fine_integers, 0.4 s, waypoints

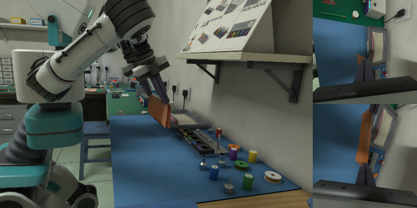R 444 -151 168, 47 1 -88, 88 1 47, 2. L 441 43 168, 47 1 -88, 88 1 47, 2. Base. Camera 120 -878 326, 36 91 -21, 93 -36 4
44411,-15111,16830,19342,19662,4877,179,44093,4308,16803,19382,19659,4911,192,0,0,0

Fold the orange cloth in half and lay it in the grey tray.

44357,-15317,16827,19334,19666,4903,262,44067,4198,16800,19384,19680,4945,252,-1,-2,109
